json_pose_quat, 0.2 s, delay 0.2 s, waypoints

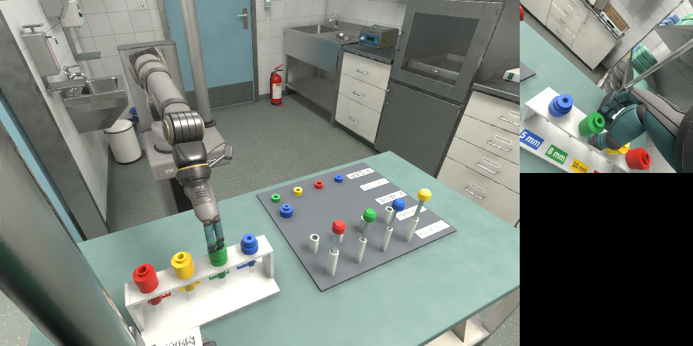R 674 0 176, 1 3 -100, 99 -12 0, 42, tips 13 11 104, 18 65 105, 3 66 105. Base. Camera 1063 -58 595, -76 31 -58, 40 92 -3
{"arm": {"position": [0.674, 0.000, 0.176], "rotation": [0.008, -0.747, -0.664, -0.011], "gripper": 0.042, "thumb": [0.013, 0.011, 0.104], "index": [0.018, 0.065, 0.105], "middle": [0.003, 0.066, 0.105]}, "base": [0.000, 0.000, 0.000]}

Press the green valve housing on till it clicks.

{"arm": {"position": [0.655, 0.002, 0.178], "rotation": [0.017, -0.747, -0.664, -0.016], "gripper": 0.043, "thumb": [0.012, 0.011, 0.104], "index": [0.018, 0.067, 0.105], "middle": [0.003, 0.067, 0.105]}, "base": [-0.001, 0.000, 0.000]}
